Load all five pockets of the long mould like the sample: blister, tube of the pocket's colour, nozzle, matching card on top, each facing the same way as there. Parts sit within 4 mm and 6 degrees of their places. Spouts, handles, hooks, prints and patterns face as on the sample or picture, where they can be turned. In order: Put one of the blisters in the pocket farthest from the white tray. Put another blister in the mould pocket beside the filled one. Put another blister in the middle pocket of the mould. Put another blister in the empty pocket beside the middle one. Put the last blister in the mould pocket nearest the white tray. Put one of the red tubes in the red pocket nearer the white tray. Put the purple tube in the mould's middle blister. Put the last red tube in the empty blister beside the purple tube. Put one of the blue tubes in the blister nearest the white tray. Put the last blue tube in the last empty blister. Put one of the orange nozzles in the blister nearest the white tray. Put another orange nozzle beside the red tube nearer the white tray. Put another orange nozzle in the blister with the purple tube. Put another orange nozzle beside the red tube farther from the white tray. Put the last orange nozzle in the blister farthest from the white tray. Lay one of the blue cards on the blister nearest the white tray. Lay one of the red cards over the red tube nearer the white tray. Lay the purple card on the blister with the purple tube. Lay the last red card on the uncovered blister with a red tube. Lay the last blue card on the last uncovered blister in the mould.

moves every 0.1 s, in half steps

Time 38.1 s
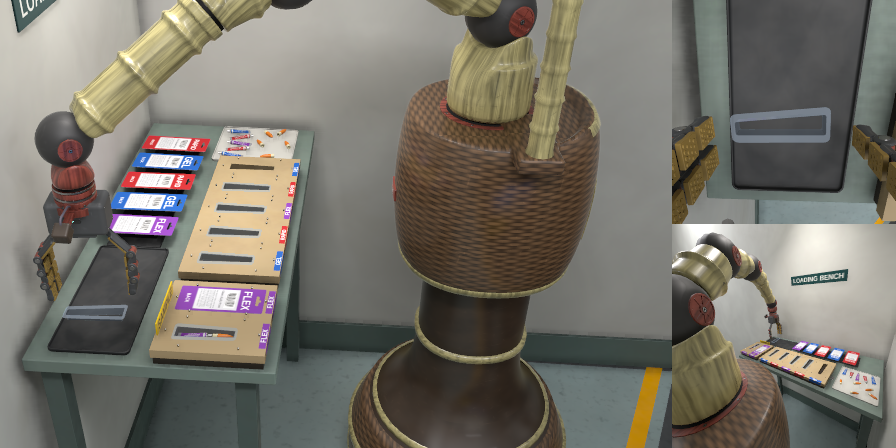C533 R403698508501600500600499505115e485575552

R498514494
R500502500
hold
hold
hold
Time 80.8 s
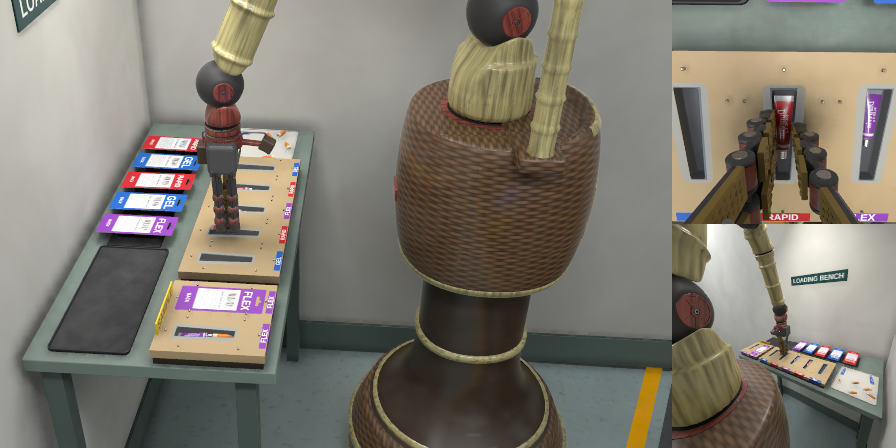C533 R453698565500600500499500600014e504538580

R502508502
hold
R502502502500500500505
R502498502
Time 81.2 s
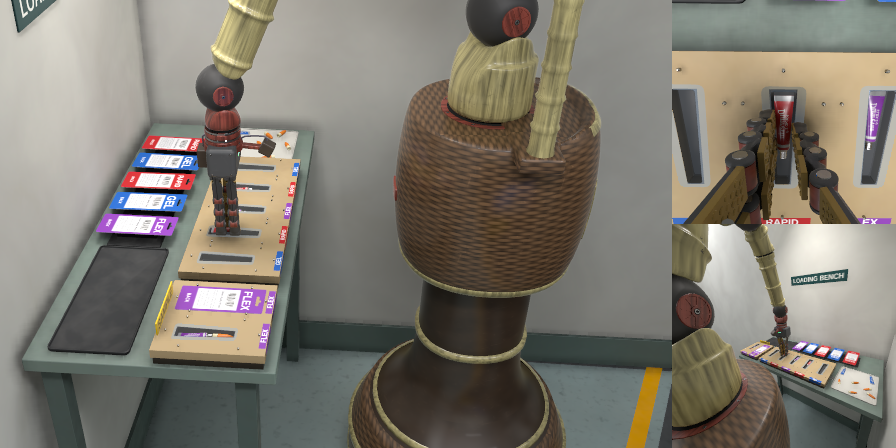C533 R453700565500600500499500600014e504540580

hold
hold
hold
hold
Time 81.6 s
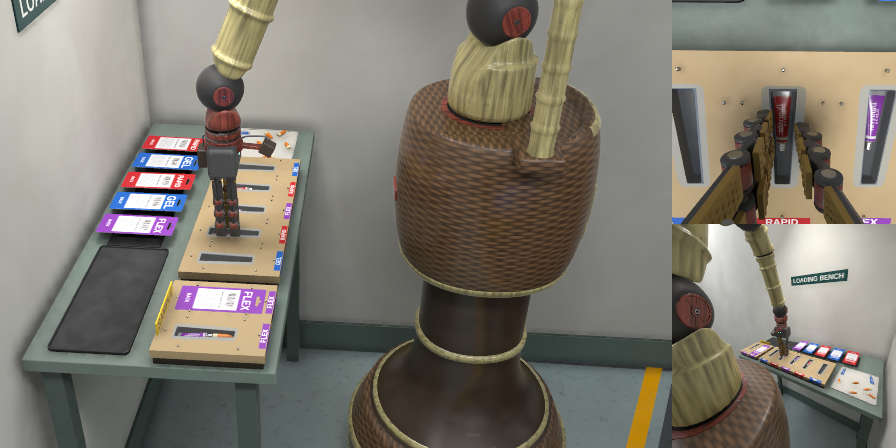C533 R453700565500600500499500600019e504540580

hold
hold
R502488504500502500504
R500478508498508502500
R497466522498520502500
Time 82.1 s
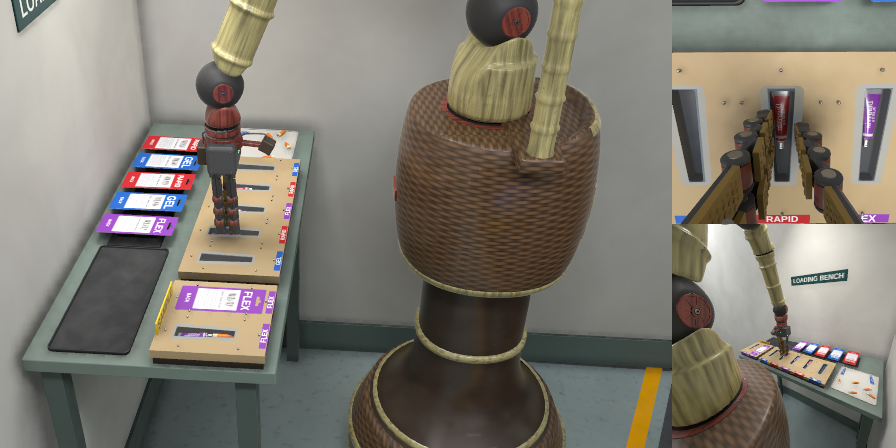C533 R452698566500600500502500600019e505538580

R497464536500534500500
R494472552500552500500
R494488564500566498500
R492496570500572498500
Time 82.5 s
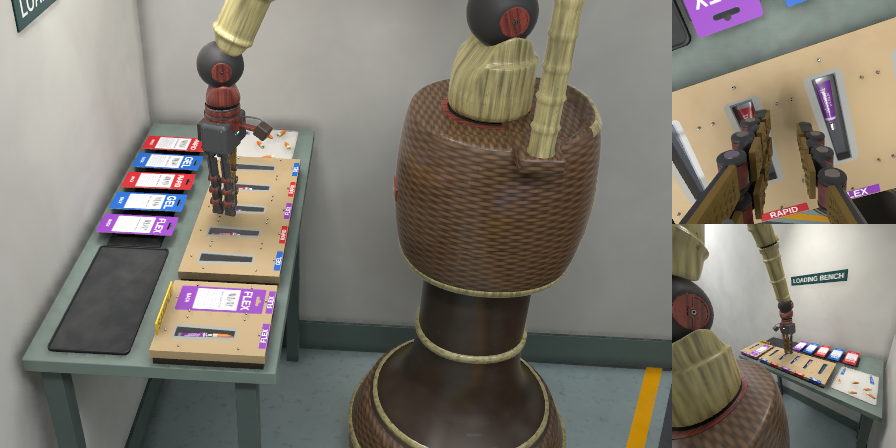C533 R451693576500600499537501593023e506535587

R490496572502572500500
R492496572502572500500
R494496572502574500500
R494498572502574500500
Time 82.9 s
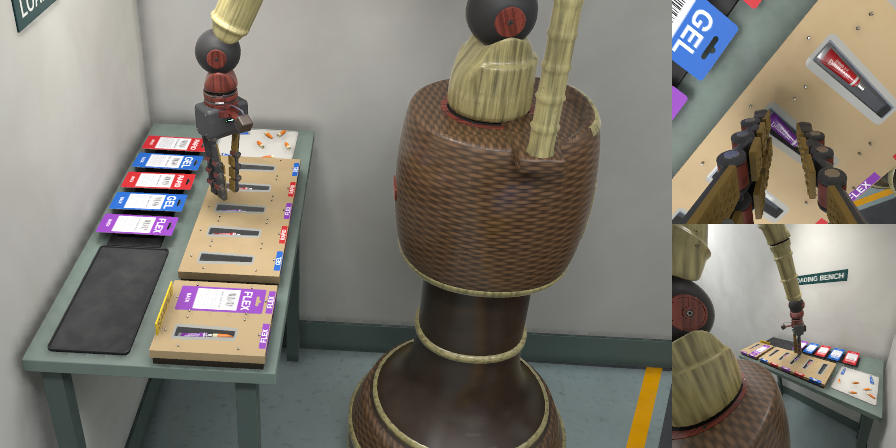C533 R449693591500600500580500560023e505535596

R492498572502572500500
R492498572500572500500
R492496572500574500500
R492496572502574500500
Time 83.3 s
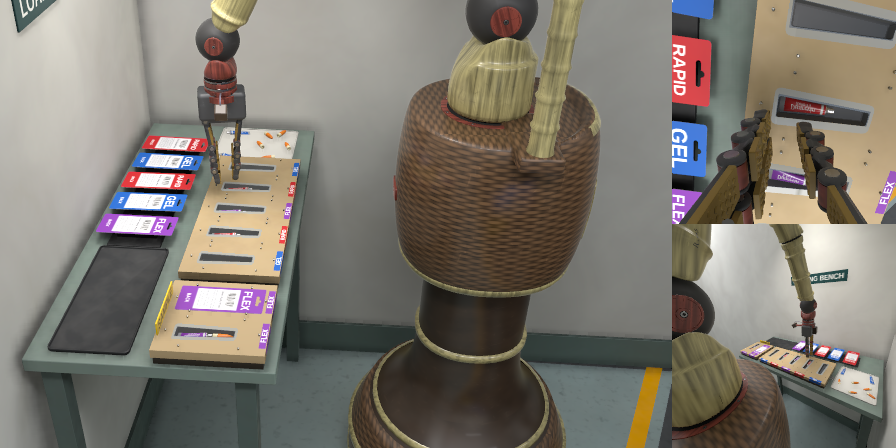C533 R447693607500600499600500509023e504536604

R490496570502574500500
R492498570502572500500
R492498570502572500500
R492498570502574500500
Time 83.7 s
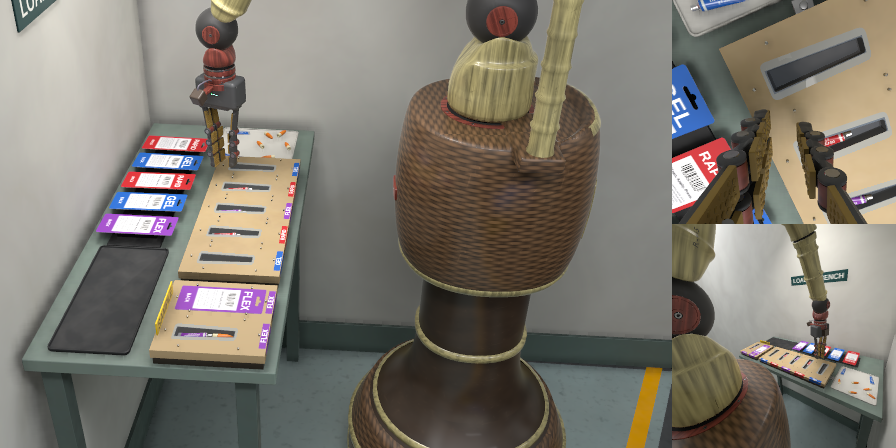C533 R444693622500600499589499455023e503537613

R492496572502574500500
R492496572502572500500
R490496570502572502500
R492498568502574500500
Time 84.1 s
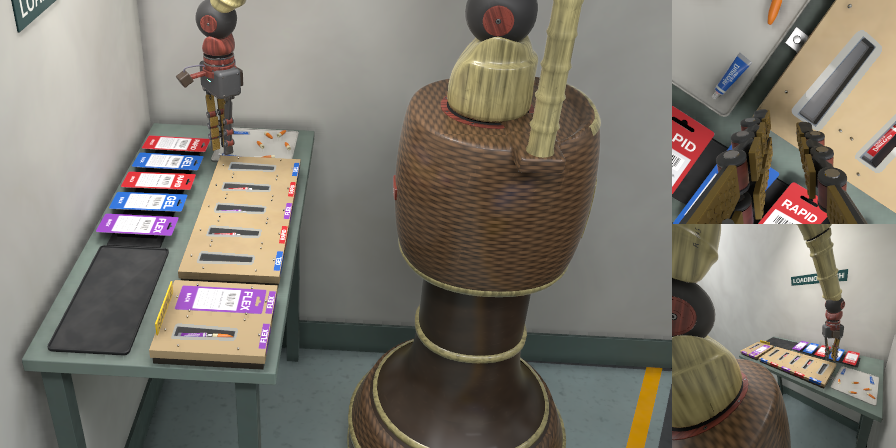C533 R442693637500600499553499415023e502539621

R492496568502572500500
R494500562502564500500
R494504554502556500500
R495514540502544500500
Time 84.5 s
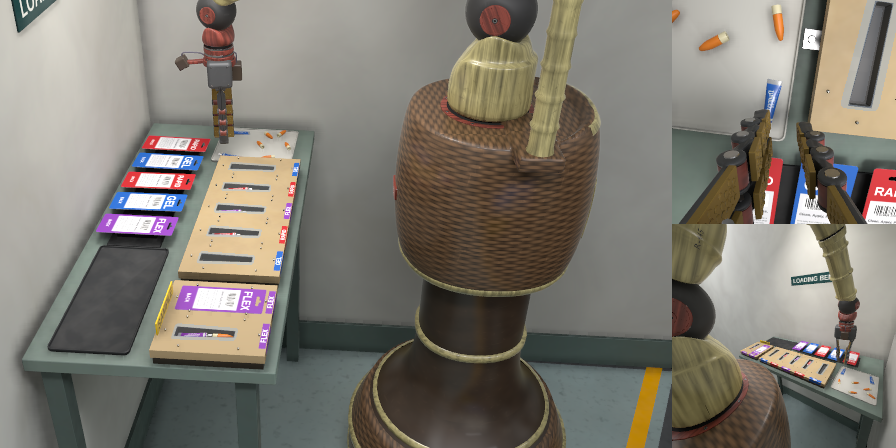C533 R440693651500600499507499400023e501542629

R497522526502530500500
R500520514502518500500
R500512506500508502500
R502504500500502502500
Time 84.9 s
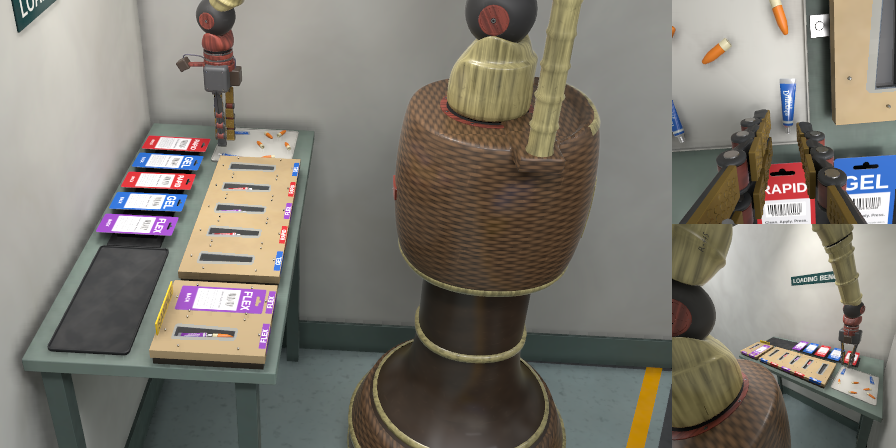C533 R439698655500600499491499400023e499546632

hold
R502496498
hold
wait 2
R502496496
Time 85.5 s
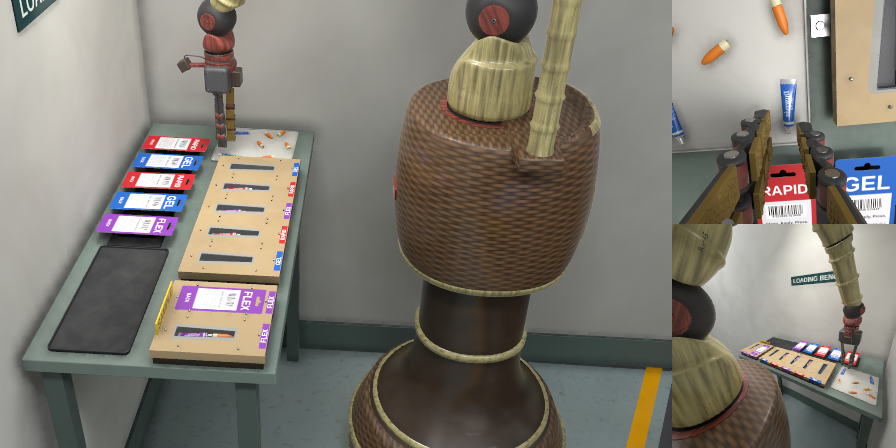C533 R439698655500600500491500400023e499546632

hold
R502496496
hold
hold
hold
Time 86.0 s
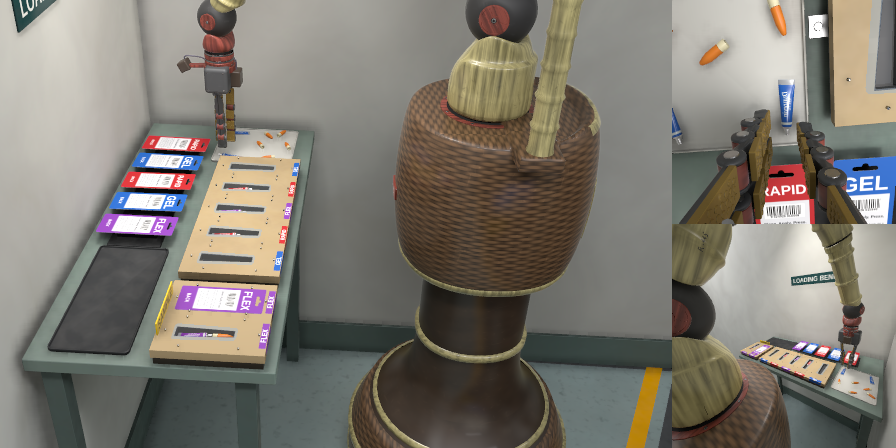C533 R440698655500600500491500400023e499546632

R502502498
R502508498500498500500
R502516498
R500522498
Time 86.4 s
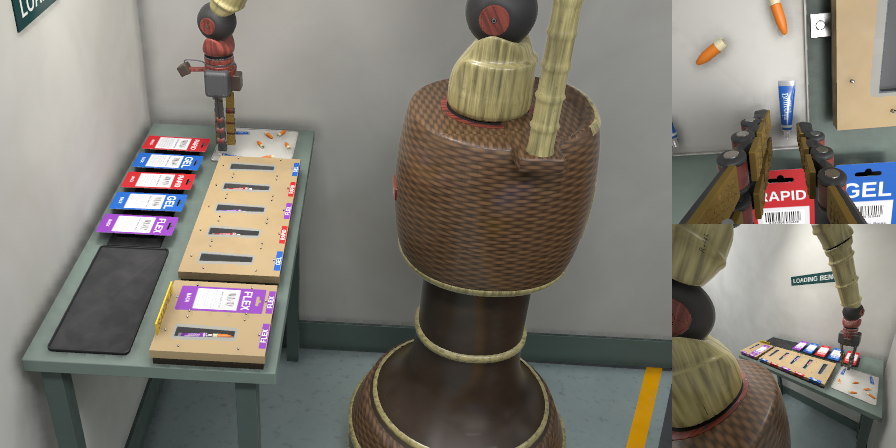C533 R439701655500600499492499400023e498548632

R502522498
R502516498
R502510498
R502504498
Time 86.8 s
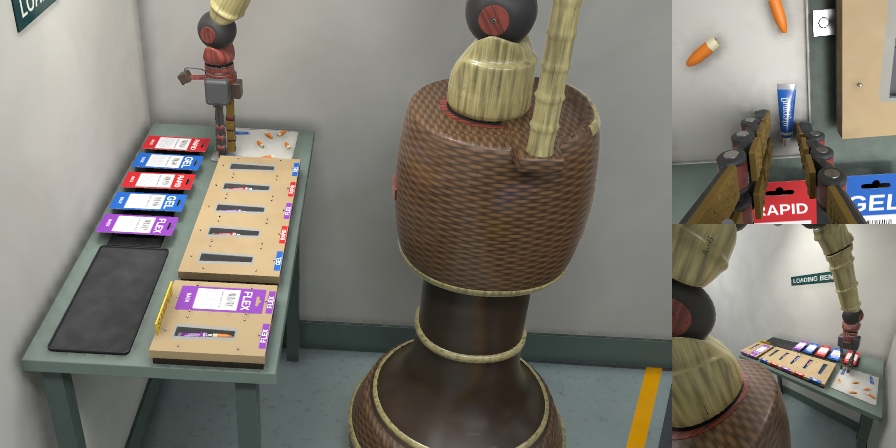C533 R439705654500600499492499400023e497551633

R502498502
R502496506
R504496510
R504496512
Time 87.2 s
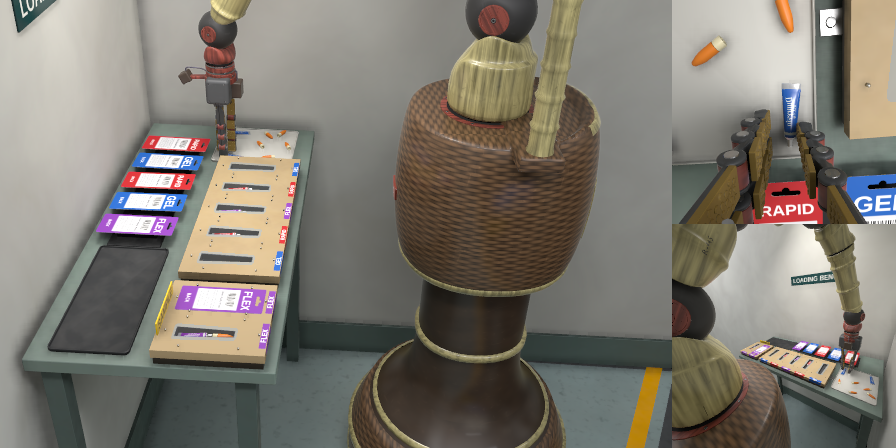C533 R440705656500600499492499400023e497551633

R504496512
R502496510
R504492506
R504484500
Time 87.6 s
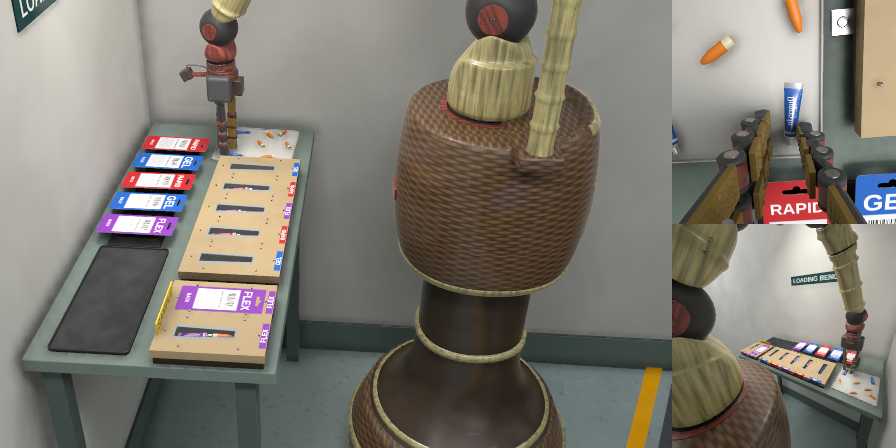C533 R440705658500600499492499400023e497551635

R508478494
R510476490
R512482488
R510488490
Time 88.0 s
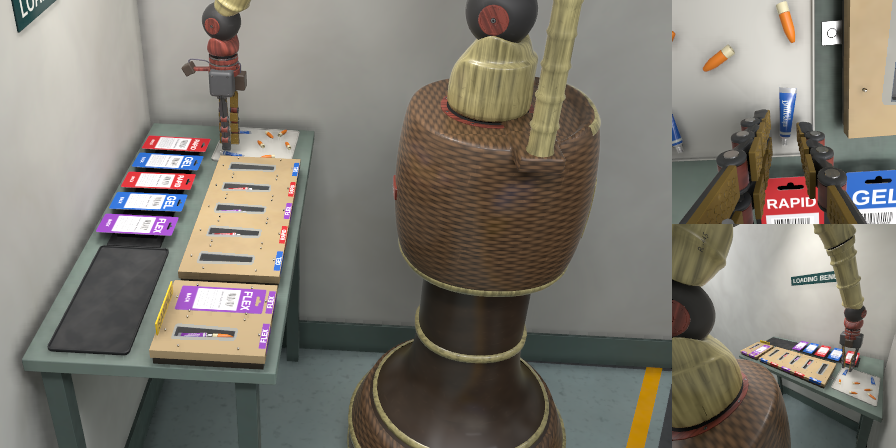C533 R442701657500600500492500400023e499547633

hold
hold
hold
R502504498500506500500
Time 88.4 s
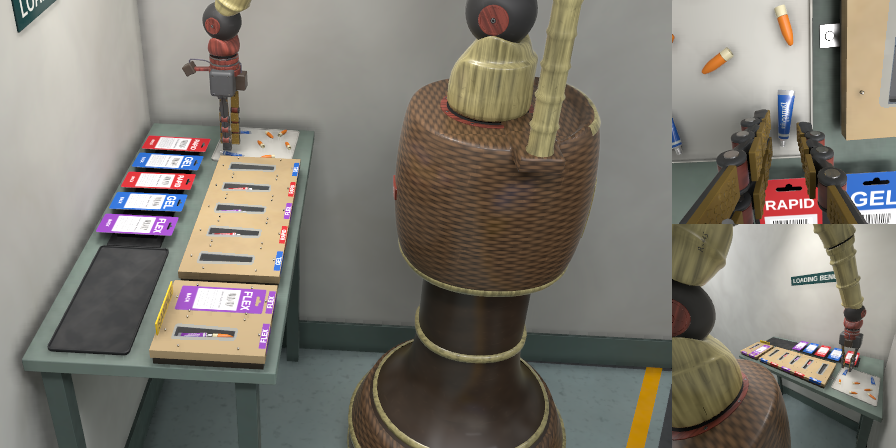C533 R442701656500600499491499400023e500547633

R502510498502510500500
R502518498502508500500
R502522498
R502518498
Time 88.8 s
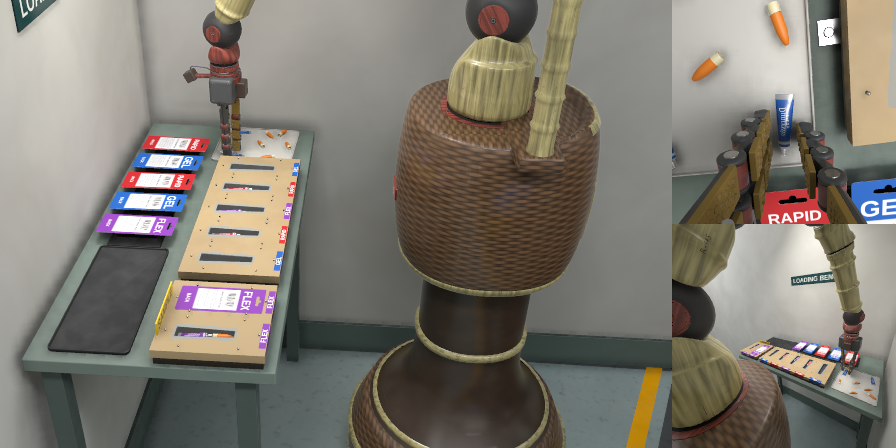C533 R442706656500600500486500401023e498550634

R502508498
R502500498
R502498498500500500490
hold
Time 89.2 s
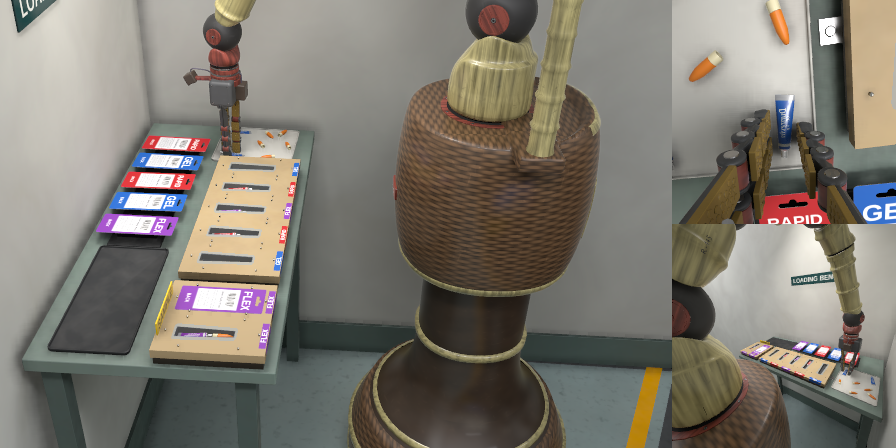C533 R442707656500600500486500401023e497551634

hold
hold
R502498498500500500491
hold
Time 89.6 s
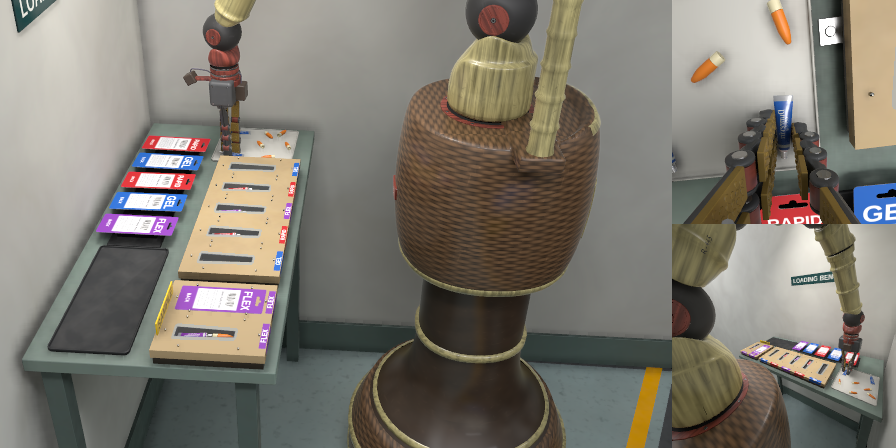C533 R442707656500600500486500401014e497551634

hold
hold
R502490498
R502478498500498500500
R502458496500492502500
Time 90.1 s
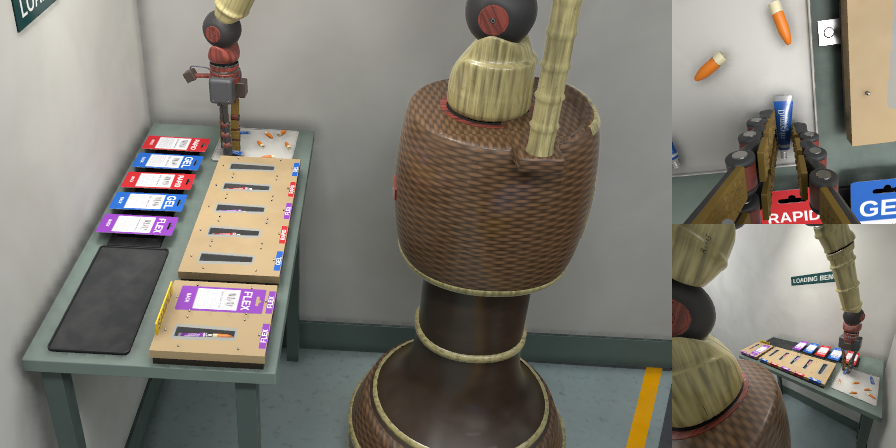C533 R442704656500600500488500401014e498550633

R504444494500484500500
R506442490500468500500
R508452486500452500500
R511470482500440500500
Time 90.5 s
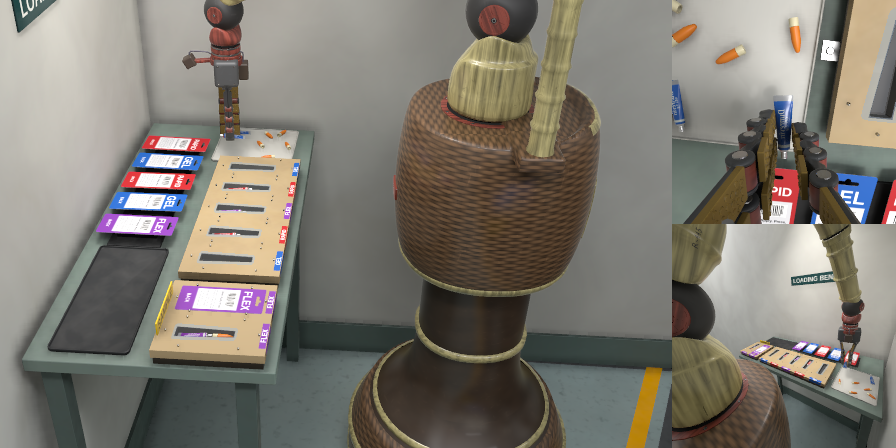C533 R443694654499600500515500401014e503542631

R511484478500432500500
R513494478498430500500
R511496480498430500500
R513498480500430498500
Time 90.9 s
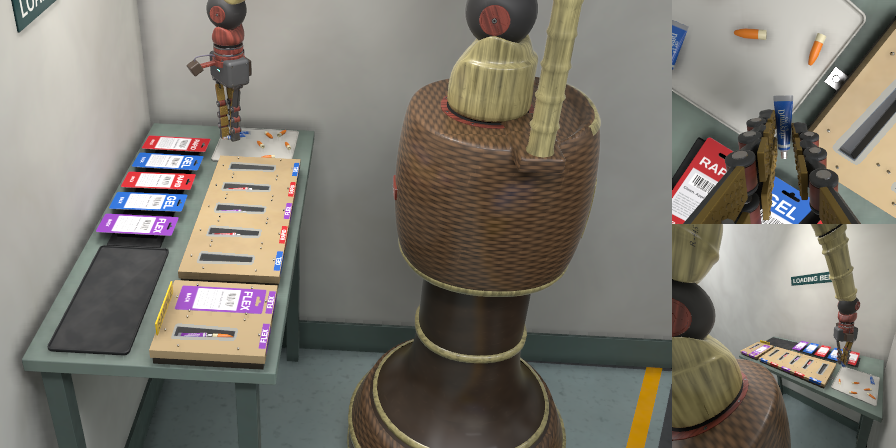C533 R445693650500600500563500422014e504539629

R513498478500428500500
R511496478500428500500
R511496478500430500500
R513496478500430500500
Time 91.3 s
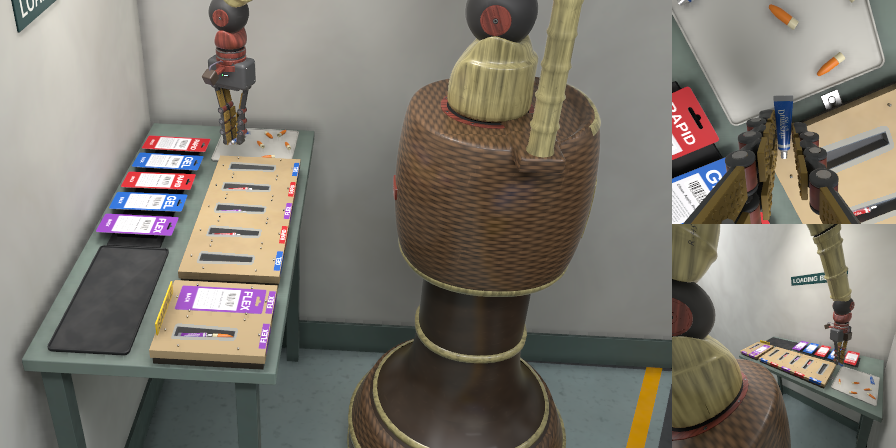C533 R448693645500600500594500465014e505538626

R513498480498430500500
R511496480498430500500
R513496480500428500500
R513496478500428500500
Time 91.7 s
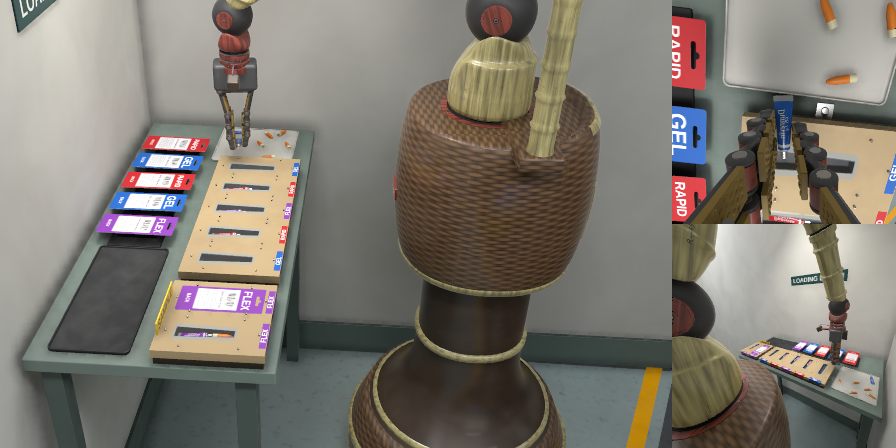C533 R450693641500600500598500517014e506537624

R513498478500430500500
R511498480498430500500
R513496480498430500500
R513496480500430500500
